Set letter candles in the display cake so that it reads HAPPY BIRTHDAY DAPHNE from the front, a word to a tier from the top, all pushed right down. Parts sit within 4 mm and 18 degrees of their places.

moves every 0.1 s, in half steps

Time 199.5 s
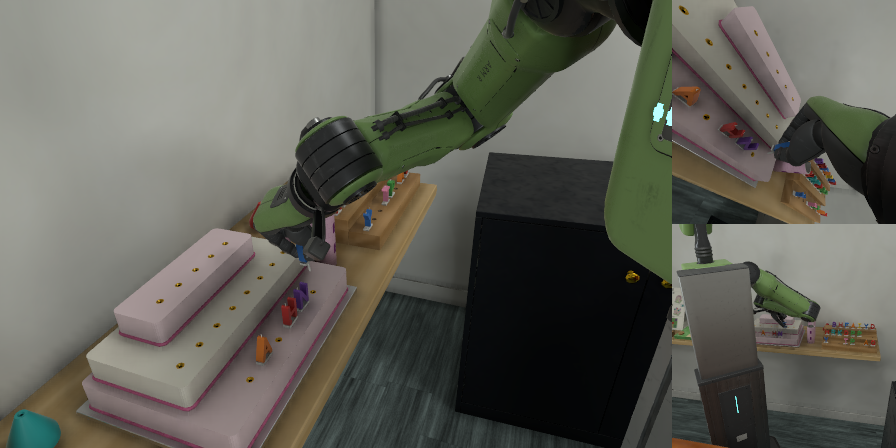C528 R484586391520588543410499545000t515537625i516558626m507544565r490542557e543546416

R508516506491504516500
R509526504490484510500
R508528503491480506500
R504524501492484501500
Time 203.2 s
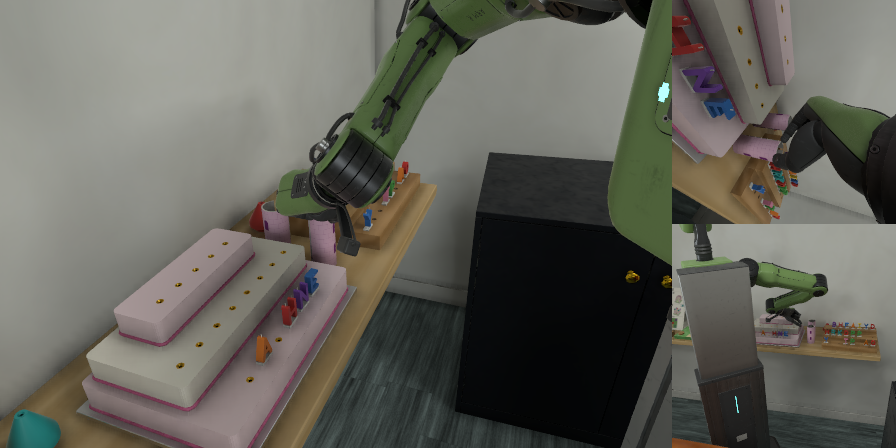C528 R490585418528561574405504532011t515528624i515565625m506543574r490540566e536517428

R524490622554500457500
R523492624550502457500
R522492625545504456500
R521492627540504457500
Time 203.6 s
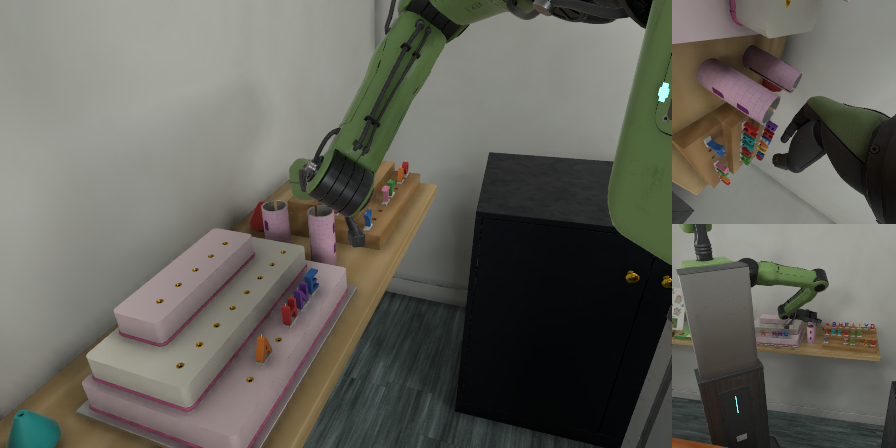C528 R495582442541524588409519537011t515528624i515565625m506543574r490540566e533512429

R521492627534504458500
R518492627529504462500
R511490630523502467500
R500492629513500478500
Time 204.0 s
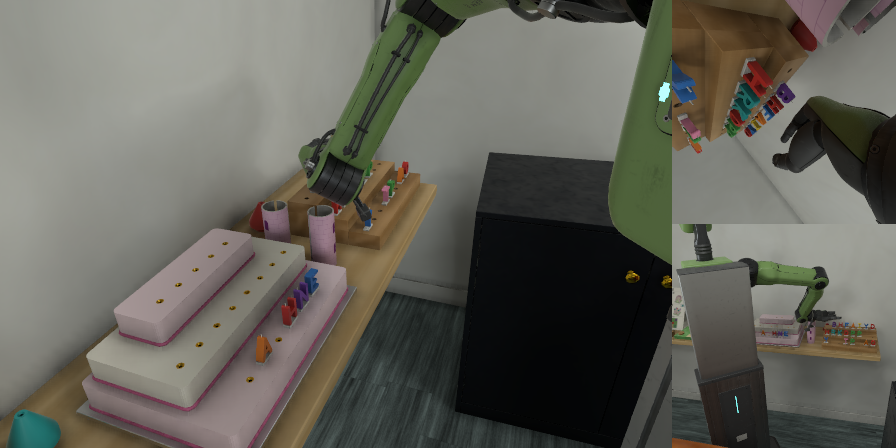C528 R498578474545489588418535546011t515528624i515565625m506543574r490540566e532510429

R490498630504500488500
R484504628492498497500
R482512627484494506500
R486522622474492513500
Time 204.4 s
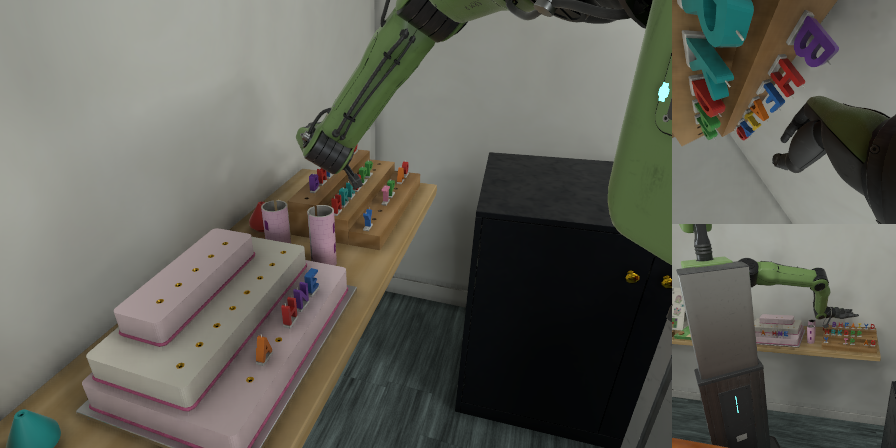C528 R494579501544495590418539542011t515528624i515565625m506543574r490540566e533511429

R491528614465490522500
R498532597458486529500
R505528577454486534500
R510516556453486536500
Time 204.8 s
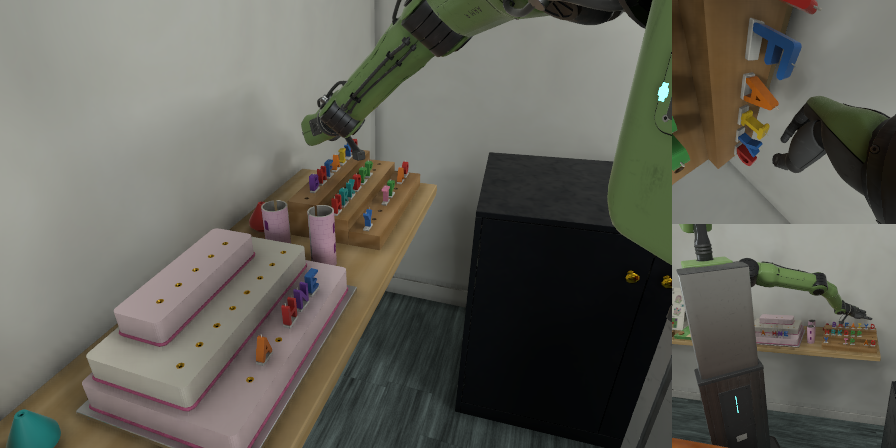C528 R493586521533531589408530524011t515528624i515565625m506543574r490540566e535516428

R511500540451486534500
R514486525451490532500
R521478508449494530500
R527478492449500528500
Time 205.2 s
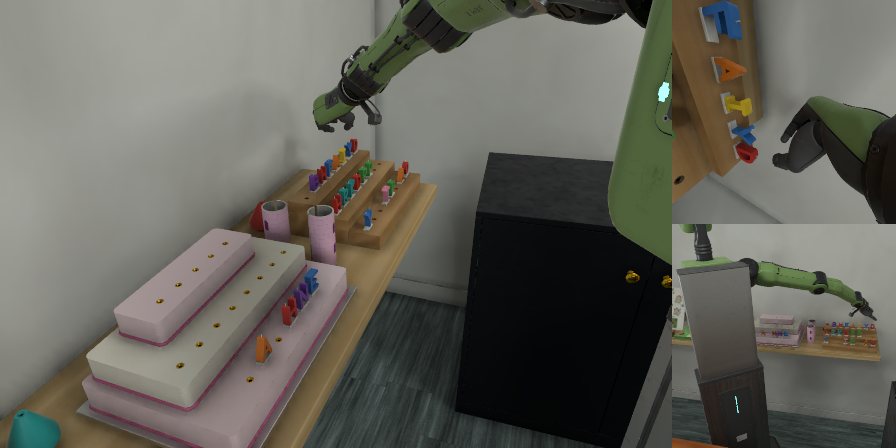C528 R497585525517567572401514510011t515528624i515565625m506543574r490540566e535515428

R532482479450506526500
R534492472457510523500
R529500472465510519500
R518502481479506510500
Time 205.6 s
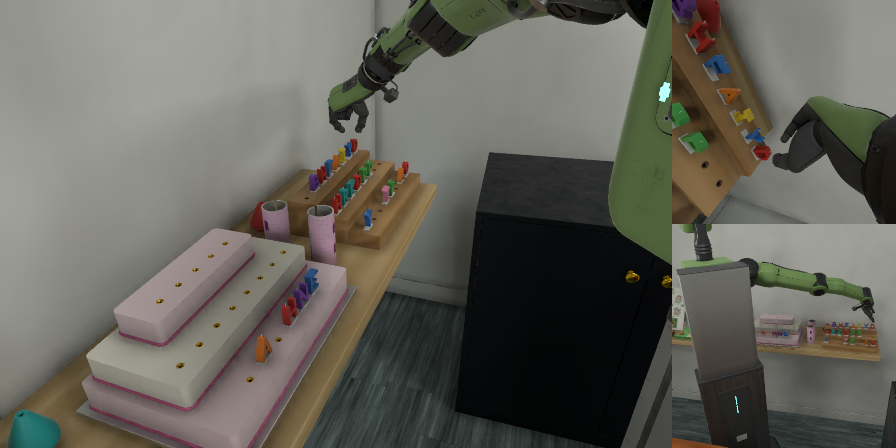C528 R502584519509586549401503513011t515528624i515565625m506543574r490540566e536516428

hold
hold
R498500499500500500500
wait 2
R500508500500508500500
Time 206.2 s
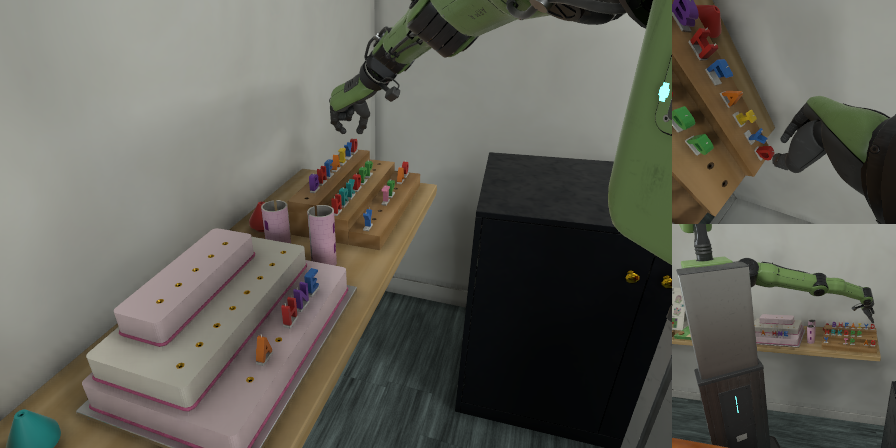C528 R503584518509588546401502514011t515528624i515565625m506543574r490540566e536516428

R499514502500516497500
R497512500499522494500
R497510500501524496500
R497520500506524499500
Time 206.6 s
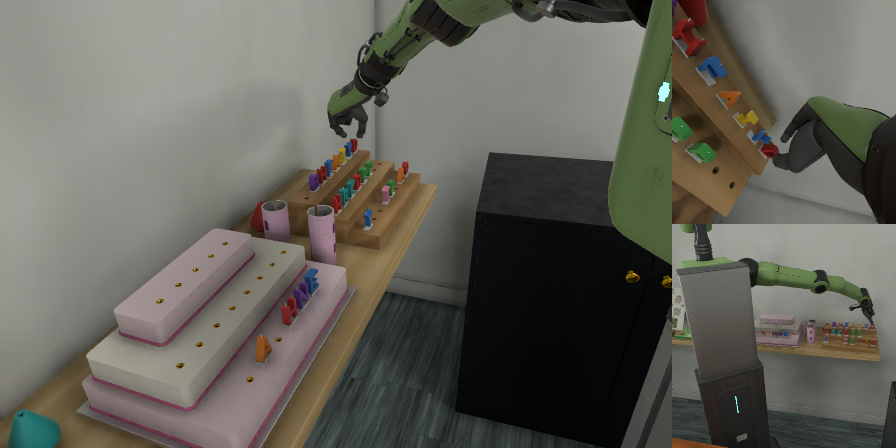C528 R503587518518588544404505529011t515528624i515565625m506543574r490540566e536512429

R500530497509522501500
R500530497510512502500
R500524497508502503500
R501514498504500501500
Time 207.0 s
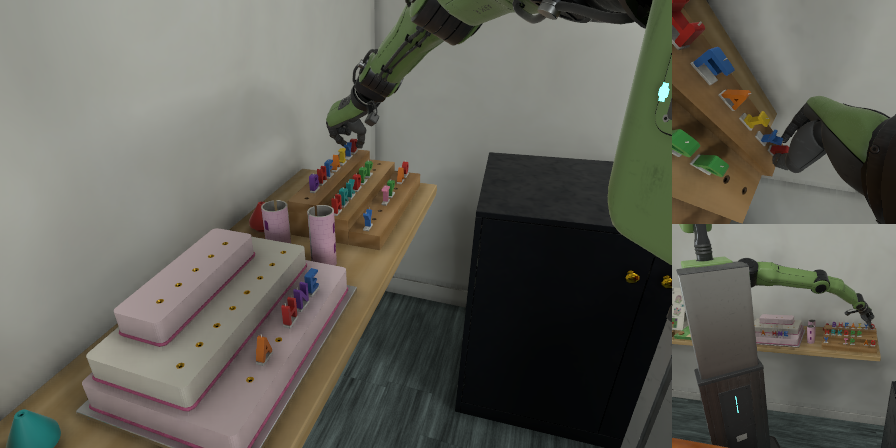C528 R503593518521585548408501538011t515528624i515565625m506543574r490540566e538513429

hold
hold
Rt500504500i501497500
Rt500505500i501496500
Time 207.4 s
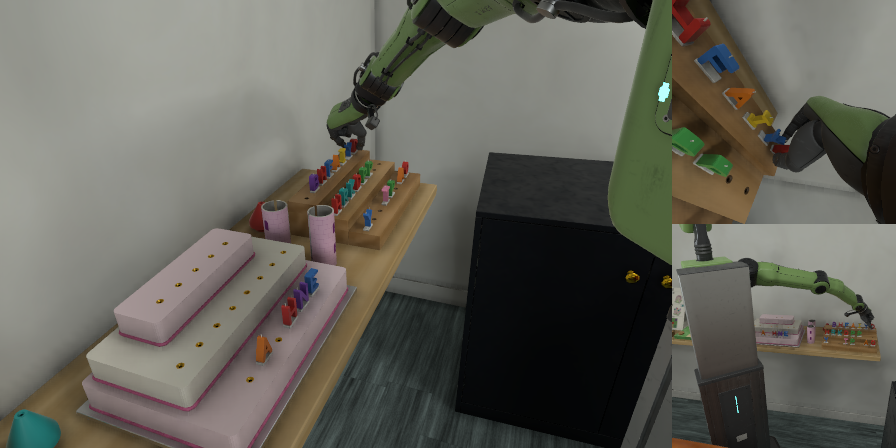C528 R503593518521585548408501538008t515530624i516564625m506543574r490540566e538514429

Ri500496500
Rt500504500i500496500
Rt500504500i500496500
Rt499504500i500496500
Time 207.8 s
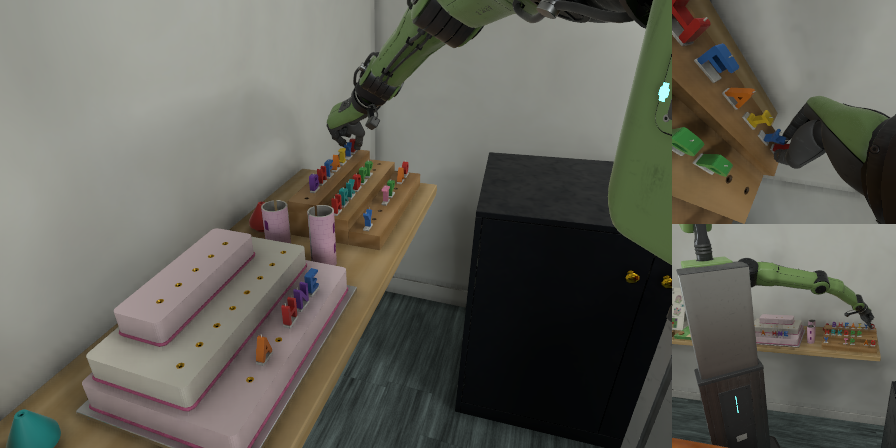C528 R503593518521585548408501538001t515535624i516559625m506544574r490540566e538514429

Rt499504500i500496500
Rt500501499i500498499
Rt501505498i501495498m500500498r500500498
Rt501507498i501493498m500500497r500500497
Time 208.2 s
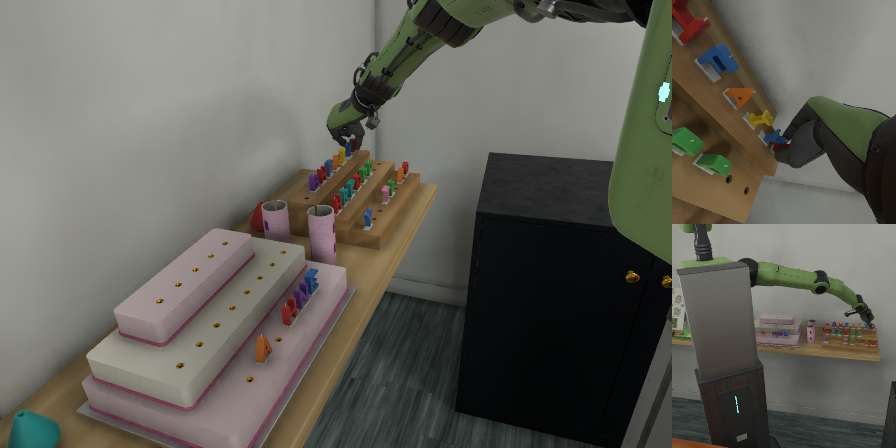C528 R503593518521585548408501538000t515536624i516558625m506544574r490540566e538514429

Rt501507498i501494498m500500497r500500497
Rm500500497r500500497
Rt501507498m500500497r500500497
Rm500500497r500500497
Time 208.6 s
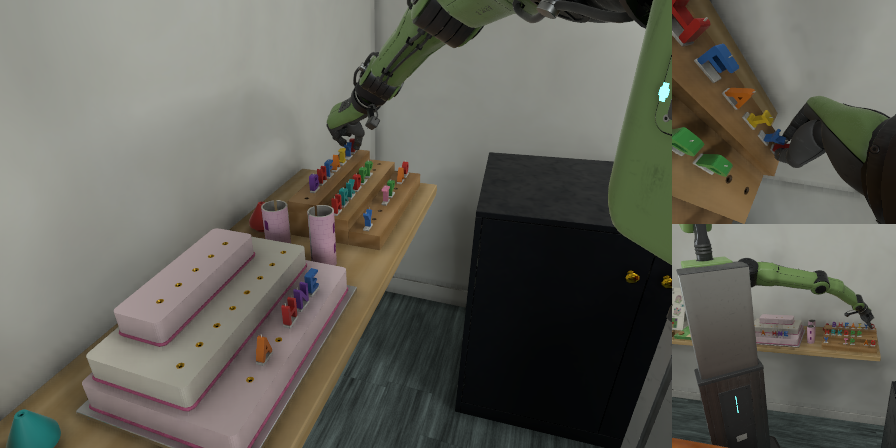C528 R503593518521585548408501538000t515537624i516557625m506544569r490540561e538514429

hold
Rm500500497r500501498
R500490500e500494500
R500474500e500478500
R498458499m500500498r500501499e498462499
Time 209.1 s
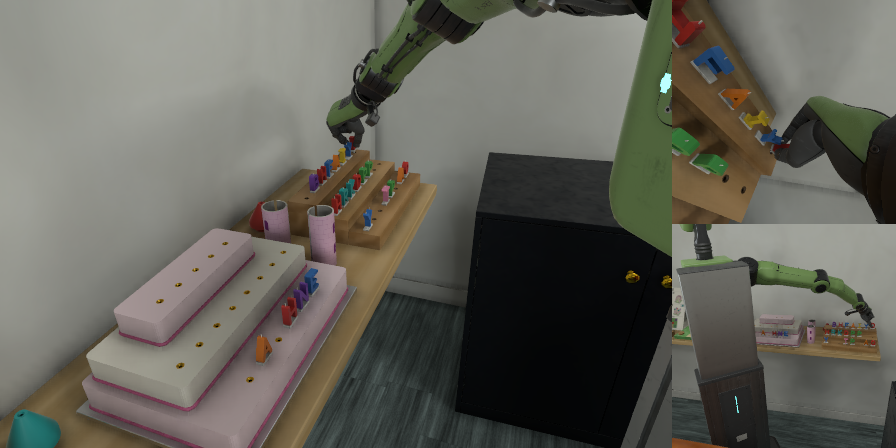C528 R503592518521585548408501538000t515537624i516558625m506544566r490541559e538511429

R500448497e497452500
R501446498e497452500
R501452498e500456500
R501456498502500501500e500458500
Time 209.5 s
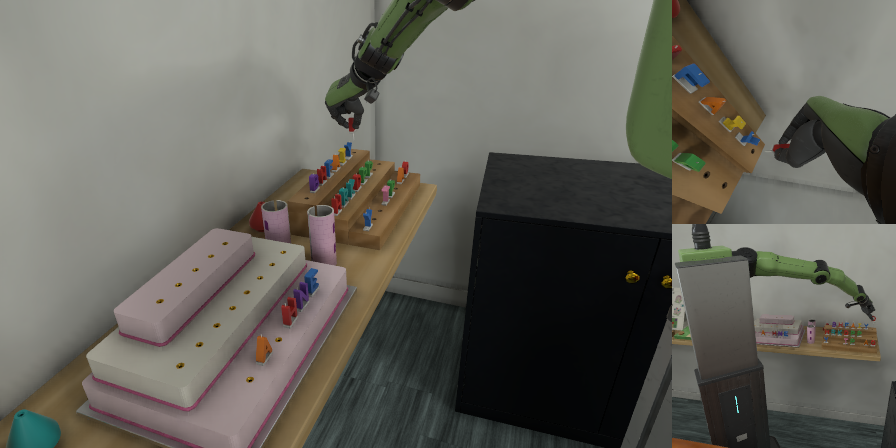C528 R503581518521585548408501538000t515537624i516558625m506544565r490542558e537501429

R502466497e504466498
R501482496e504480498
R500494497
hold
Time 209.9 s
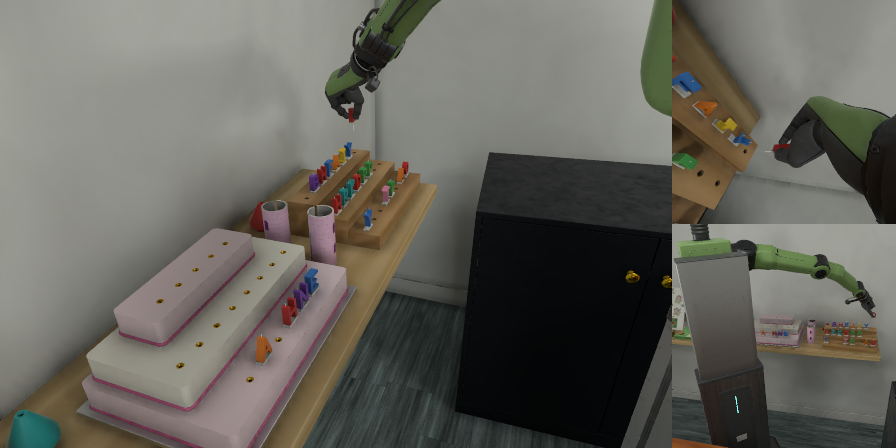C528 R503575518521585548408501538000t515537624i516558625m506544565r490542558e538495429

hold
hold
R506510499507504497500
R511524495517508493500
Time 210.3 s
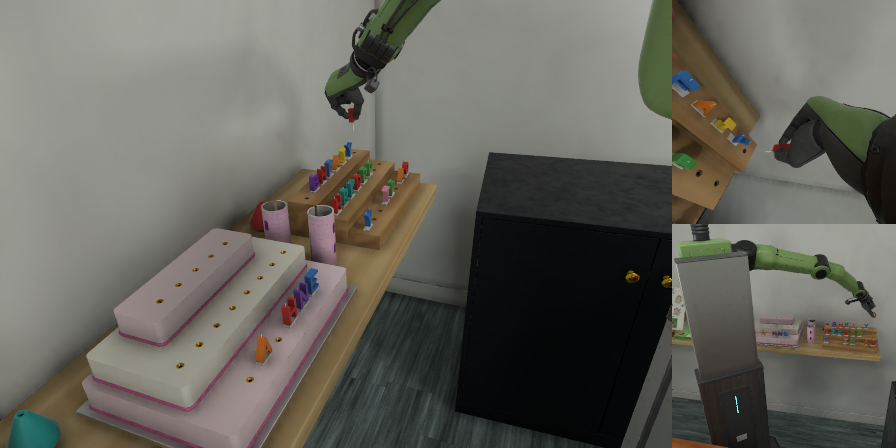C528 R503576518522584550408500539000t515537624i516558625m506544565r490542558e538496429

R515534486527514490500
R518536478534518490500
R520532461538520488500
R519522442538520485500
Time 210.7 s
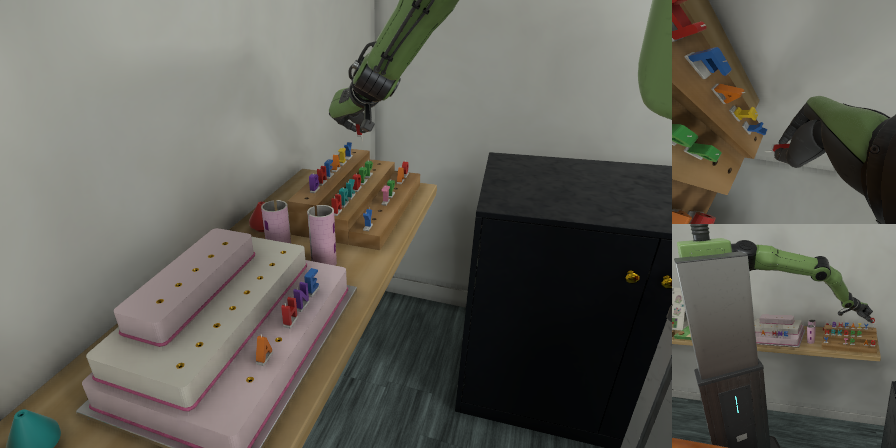C528 R507583513535568565414497550000t515537624i516558625m506544565r490542558e541497429

R520512419536518484500
R520504399530516485500
R514500385522514489500
R510500378515512493500
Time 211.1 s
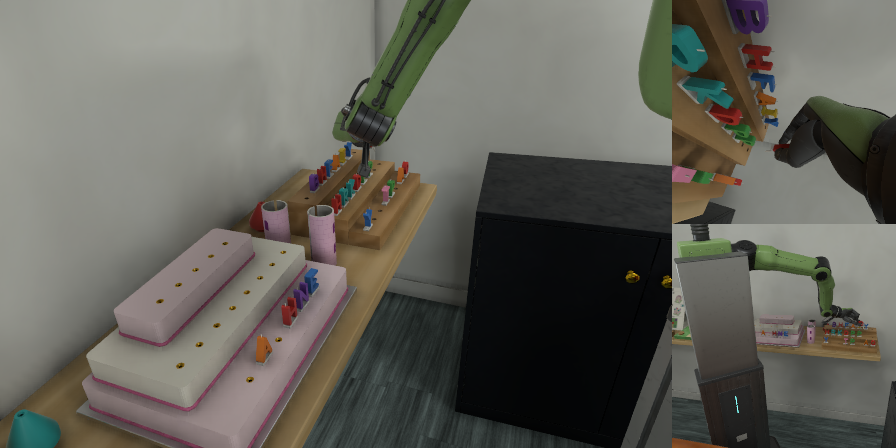C528 R512584493549548573420493559000t515537624i516558625m506544565r490542558e543497429

R509502372507512500500
R509502372500510507500
R508502374493508510500
R510500375489508512500
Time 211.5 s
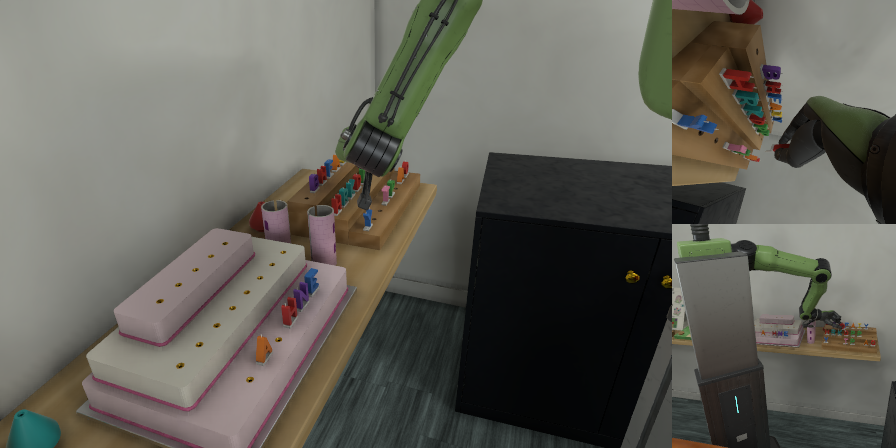C528 R514584465552550570424490564000t515537624i516558625m506544565r490542558e546499428

R512496374486508517500
R515492374482508519500
R517488375479510519500
R518484376478510521500
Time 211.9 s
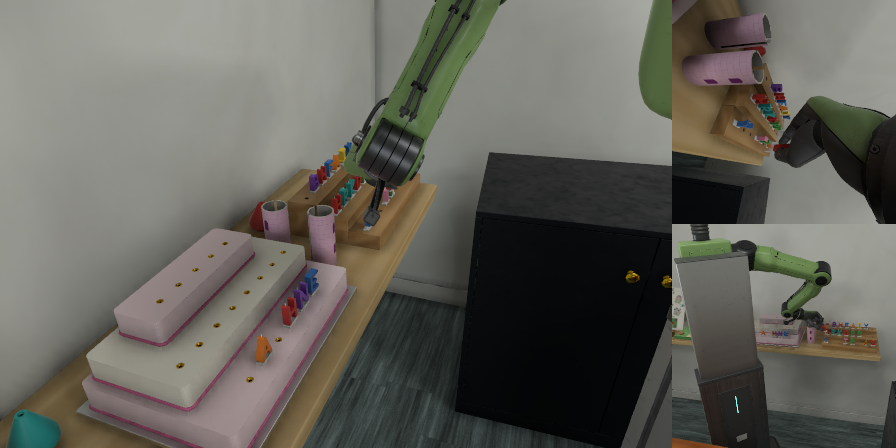C528 R517583437548564560429488570000t515537624i516558625m506544565r490542558e550502428

R519480382475510522500
R520480392473512520500
R516482414479510517500
R511486439484508513500
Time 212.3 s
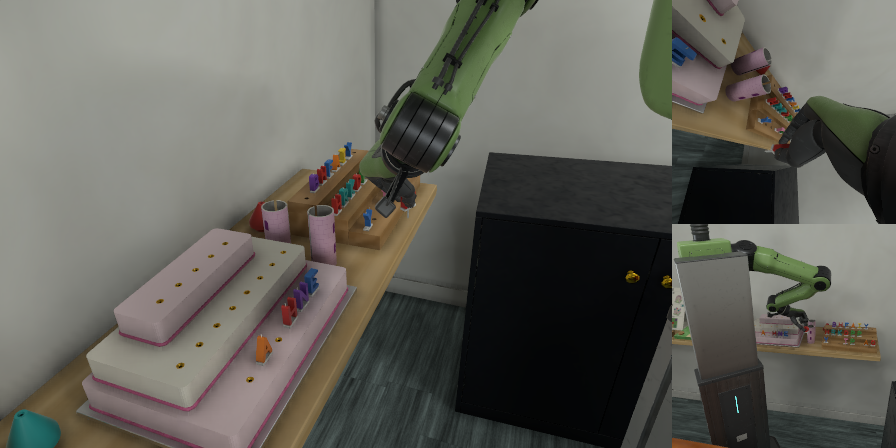C528 R521579415541579545435491576000t515537624i516558625m506544565r490542558e556505426

R506494467490506508500
R502500490
Rt502507498
hold
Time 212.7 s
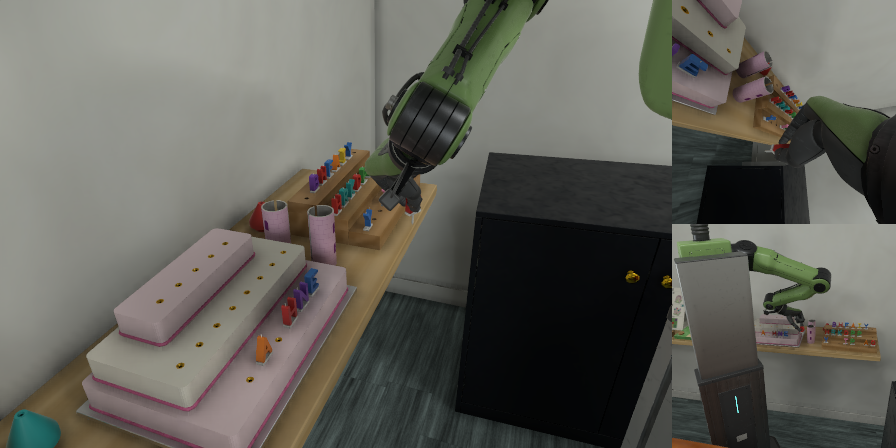C528 R522578409539583539438493578000t515537624i516558625m506544565r490542558e558506425

B500500501
B500500506
B500500517
B500500530
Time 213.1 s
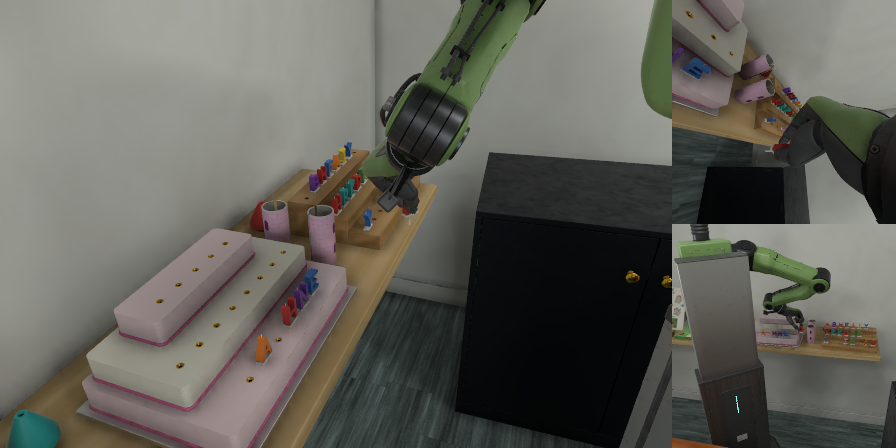C528 R520578408538583540436493577000t516537624i516558625m506544565r490542558e555507425

R497500498 B500500541
B500500551
B500500559
B500500567
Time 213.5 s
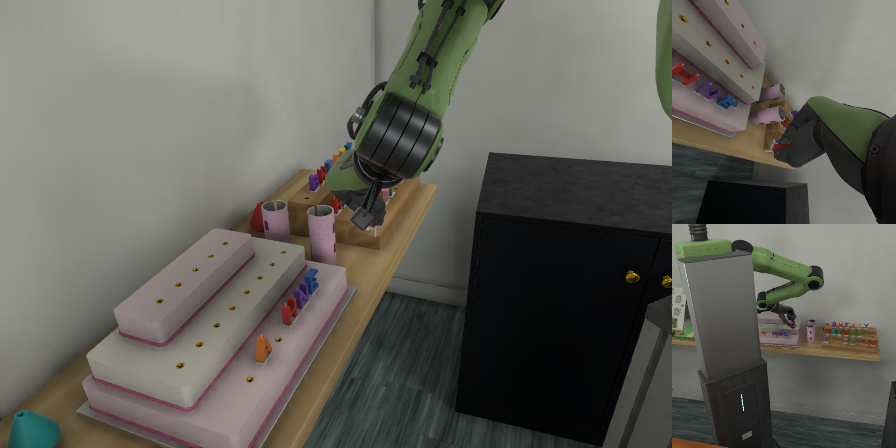C528 R508578400533583544427493568000t516537624i516558625m506544565r490542558e539507421

B500500572
R498500499500498500500 B500500575
B500500577
B500500576
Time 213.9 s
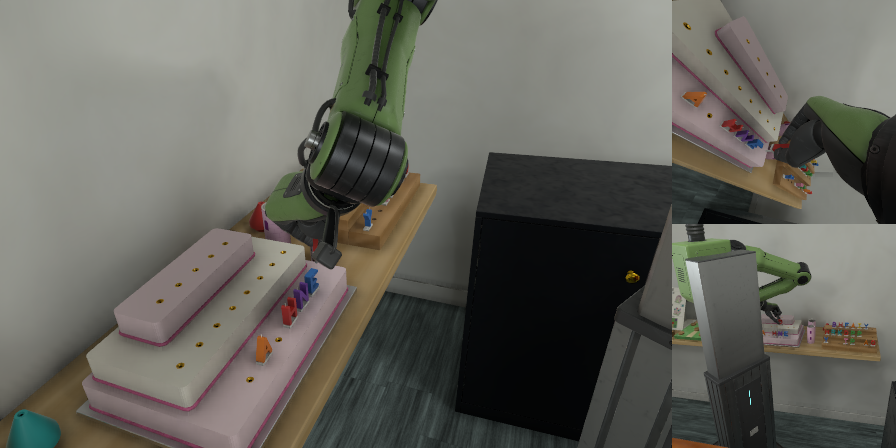C528 R488578381521583551412493547000t516537624i516558625m506544565r490542558e514507410

B500500574
B500500570
B500500564
B500500556
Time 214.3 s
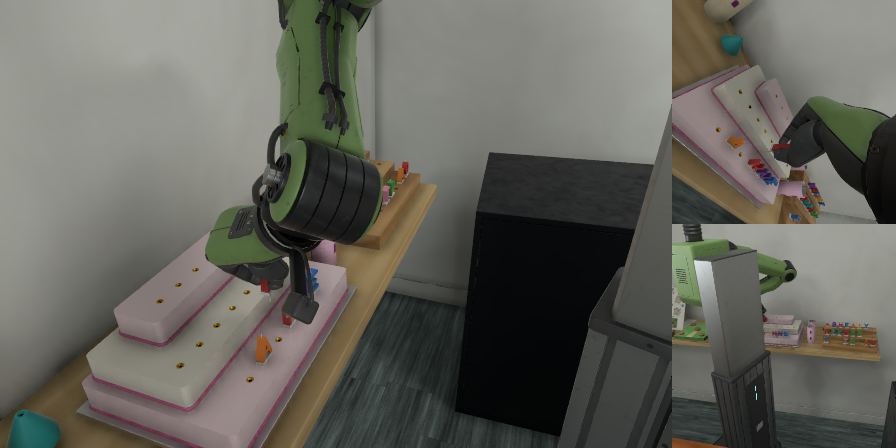C528 R475578361510583554404493528000t516537624i516558625m506544565r490542558e494507395

B500500546
R502500501 B500500535
B500500524
R502500501 B500500512
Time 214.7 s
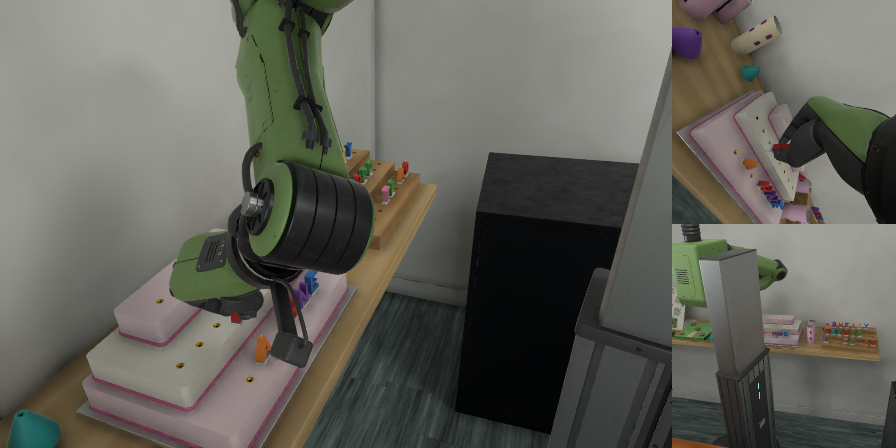C528 R470578349503583555402493517000t516537624i516558625m506544565r490542558e485506385

R503500502
hold
hold
hold
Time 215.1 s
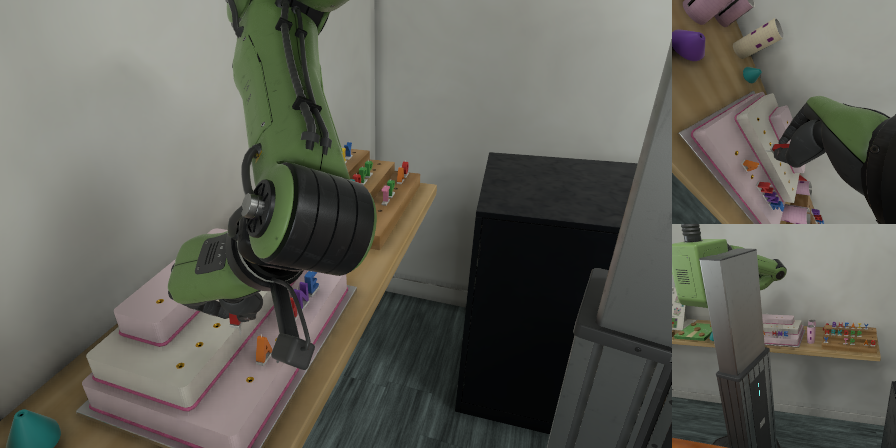C528 R470578349503583555402493516000t516537624i516558625m506544565r490542558e485506385

R500502500500500500500
R498516499498506499500
R497534500500512497500
R497550500498516496500t500507498
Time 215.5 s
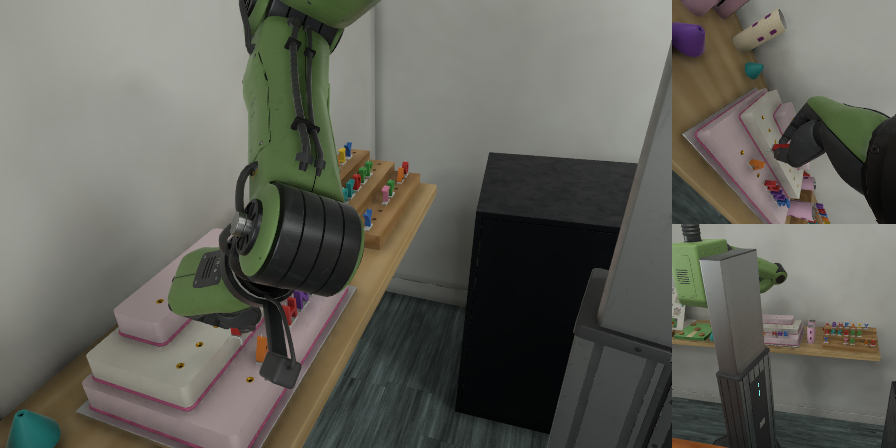C528 R469583349508584554403495522000t516537624i516558625m506544565r490542558e489510385

R497558500496518495500
R497552500496516495500
R498540499497512498500
R500528500498508499500
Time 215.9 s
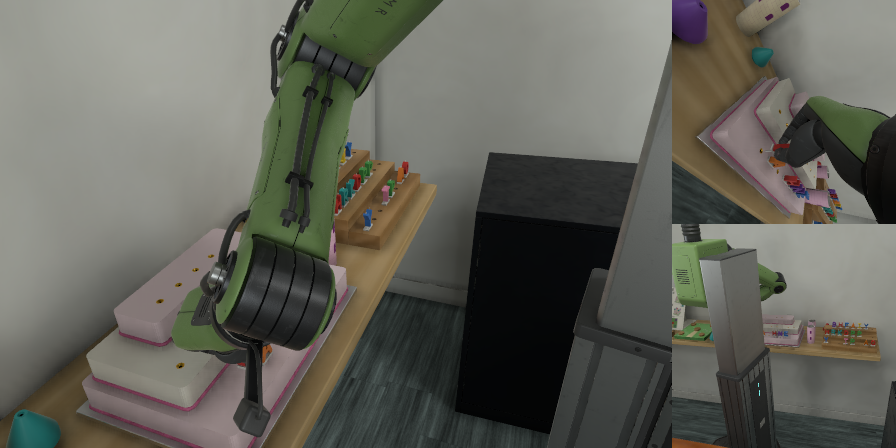C528 R469593349516584551406498533000t516537624i516558625m506544565r490542558e496521383

R499522502498506499500
R497520500498504499500
R498520499498504499500
R500522500498506499500
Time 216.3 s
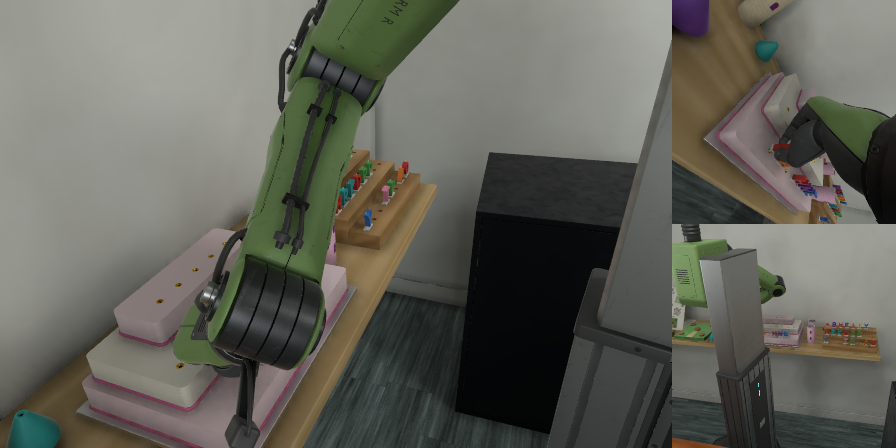C528 R469597349519585550407500536000t516537624i516558625m506544565r490542558e499524382

R500520500498506499500
R499512502
hold
hold
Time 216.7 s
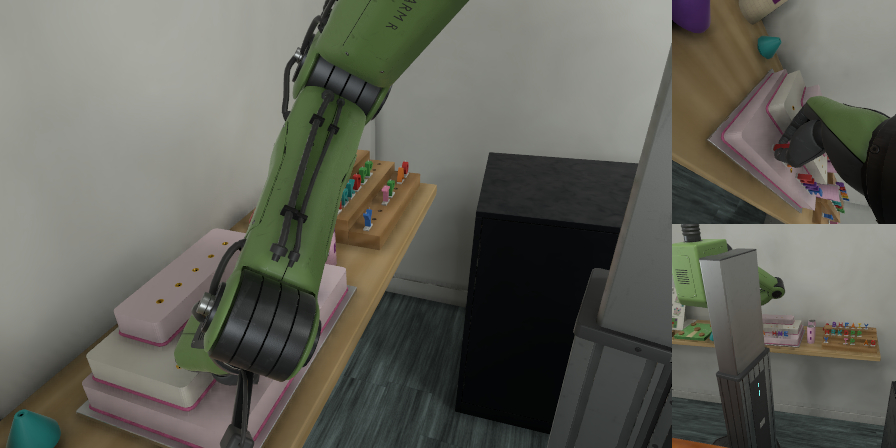C528 R469600349521585549408500538000t515537624i516558625m506544565r490542558e500526381

R500500500t501505499i501495499
R500498500t500502500i500498500
Rt500499500i500501500
R502498501t500498500i500502500
R502498501t500497499i500503499
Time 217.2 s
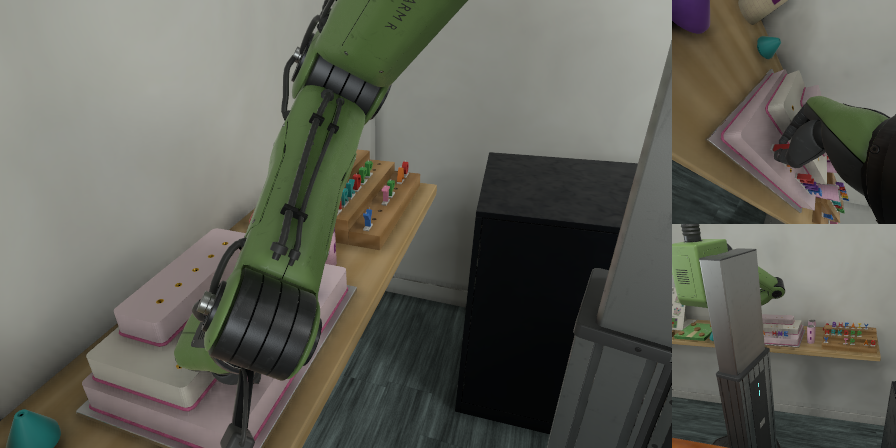C528 R469600349521585549408500538001t515535625i516559625m506544565r490542558e500526381

R500492500502498501500t500496500i499504500
R500472500502492501500t500495500i499504500m500499504r500499504
R501452498502486504500t500496500i499503500m500499505r500499505
R503440500504482505500m500500503r500499505
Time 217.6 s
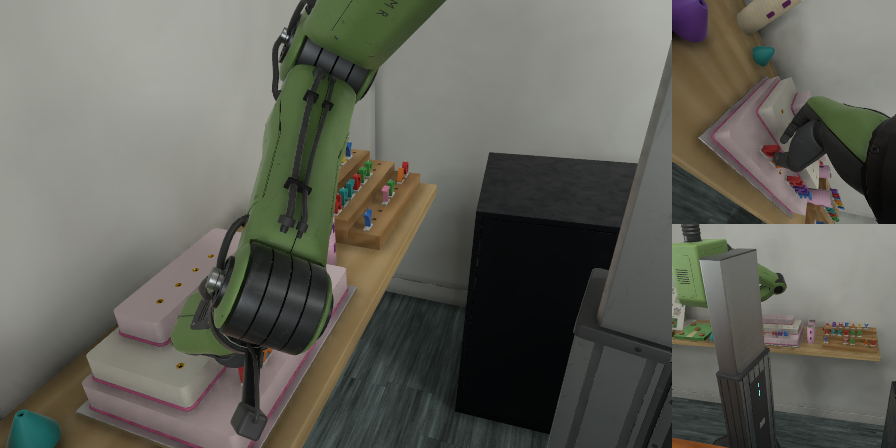C528 R469592349515585551405498531009t515530624i515564625m507543569r490541562e497522383

R504440498504482505500i500501500m500500502r500499504
R502462497503488502500m500500502r500499503
hold
R500500500500500500500m500500502r500500501
Rm500500502
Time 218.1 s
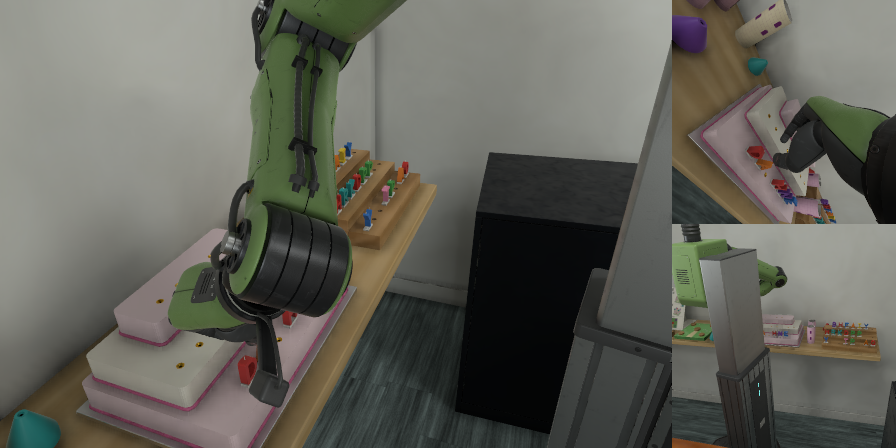C528 R469586349510584553403496524009t515529624i515565625m507543571r490540566e492514385

Rm500500502
Rm500500502
B500500494
Rm499501502 B500500484
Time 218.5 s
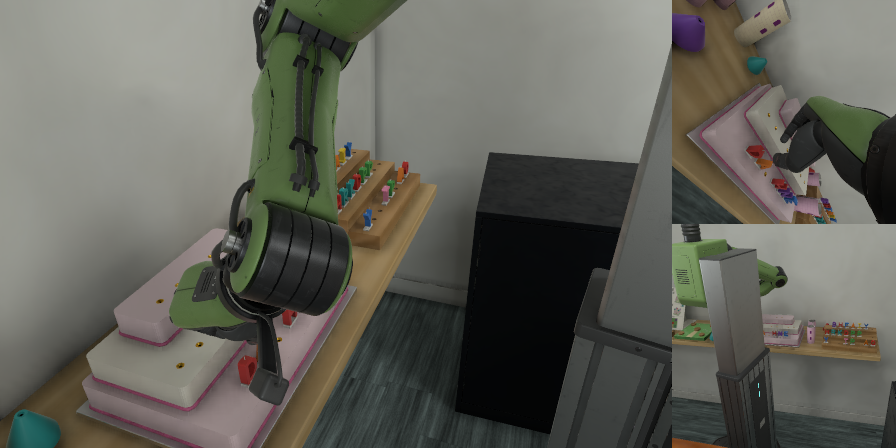C528 R469586350510584553403496526009t515529624i515565625m507543573r490540566e492514385

R502500501 B500500471
R502500504 B500500459
B500500449
B500500441
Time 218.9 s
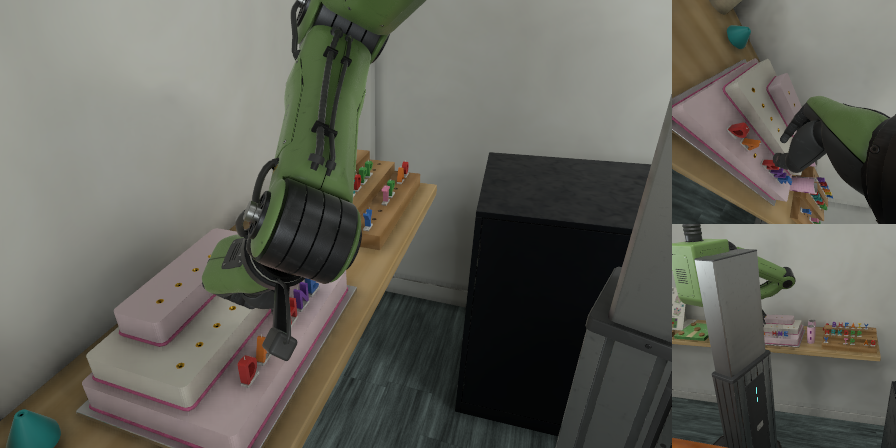C528 R476586364517584551408496538010t515529624i515565625m506544574r490540566e501514394

B500500433
B500500428
R502500501 B500500425
B500500423
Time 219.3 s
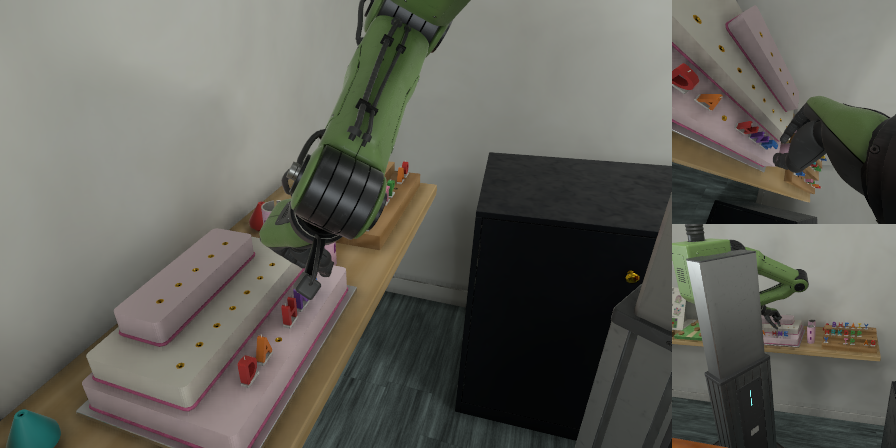C528 R490586385528584546418496558010t515529624i515565625m506544574r490540566e521514408

B500500424
B500500427
B500500431
B500500436
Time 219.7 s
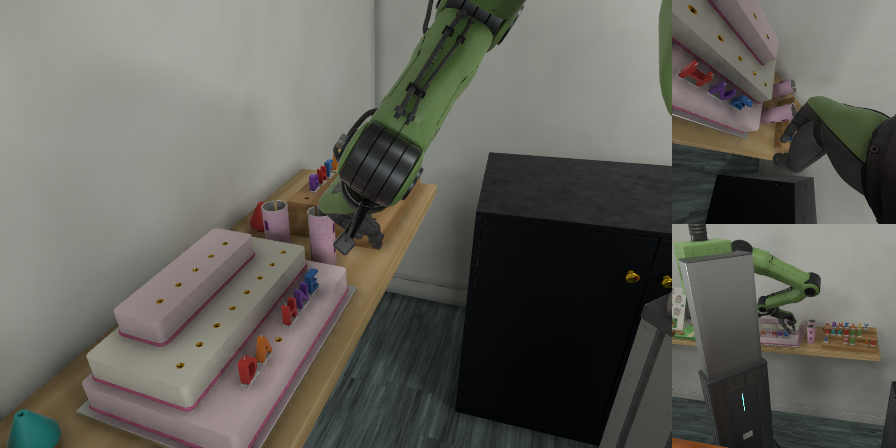C528 R509586401538584539433496574010t515529624i515565625m506544574r490540566e544514417

B500500444
B500500454
R498498499 B500500465
B500500476
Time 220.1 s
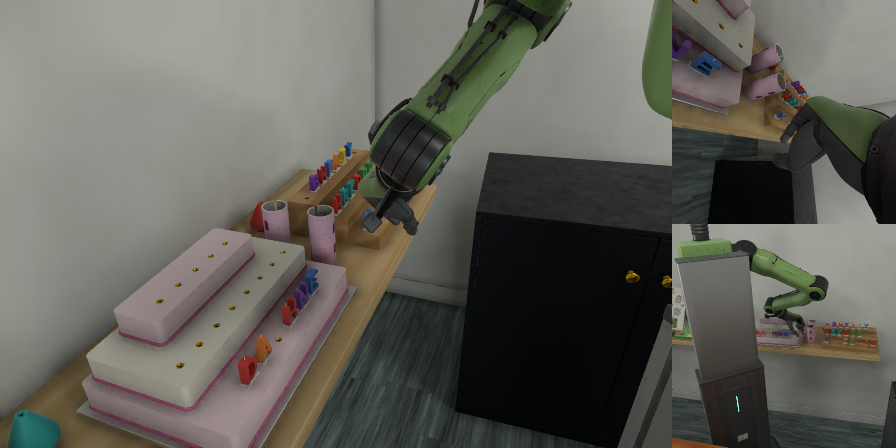C528 R520586409542584534442496582010t515529624i515565625m506544574r490540566e560514421

B500500488
R497500498
hold
hold
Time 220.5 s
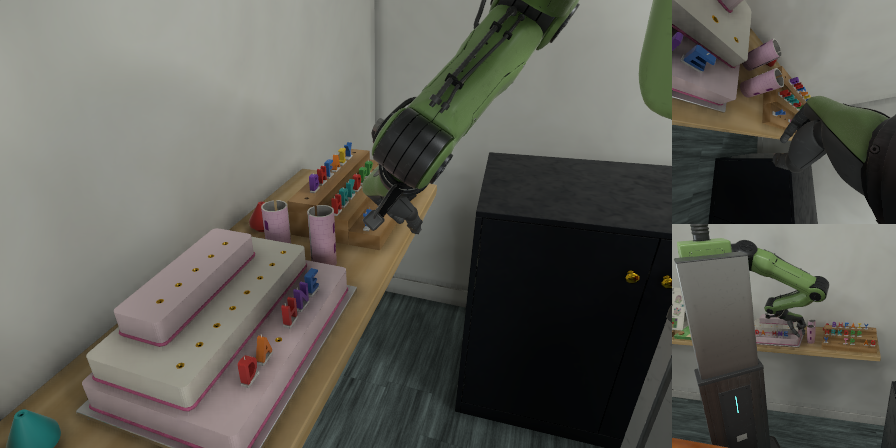C528 R522586409543584533444496583010t515529624i515565625m506544574r490540566e562514421

hold
R498504523505498496500
R496508548512496494500
R492512577519494491500
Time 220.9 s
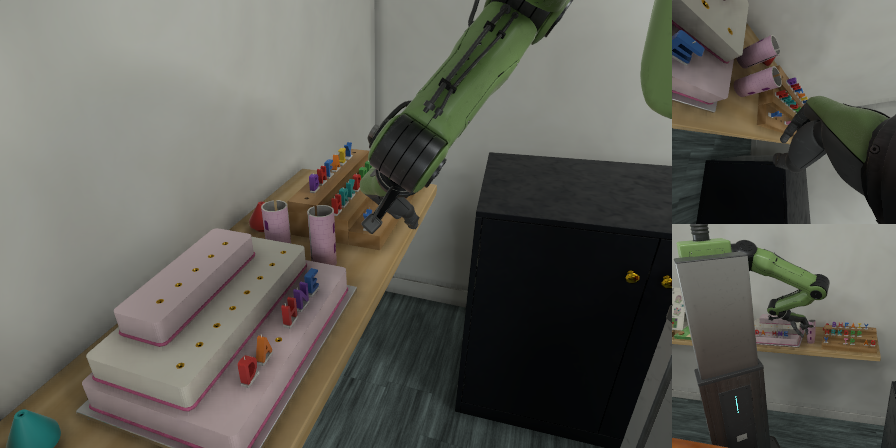C528 R521587415544582537443494582010t515529624i515565625m506544574r490540566e560513422

R490516601521492488500
R490514615524490487500
R491510621522492489500
R492508624520492489500
